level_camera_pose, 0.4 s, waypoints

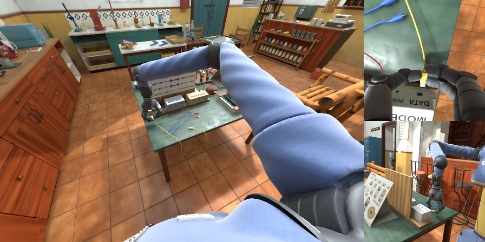R -222 660 658, 1 100 -3, -87 0 -49, 6, tips 0 -16 158, 15 11 159, -15 14 160. Base. Camera 710, 0 72 69, 100 0 0
R444665415501600497413500451006t500500500i500500500m500500500 B500500500

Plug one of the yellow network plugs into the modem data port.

R444666417501600496412499452000t500518488i500485491m500482491
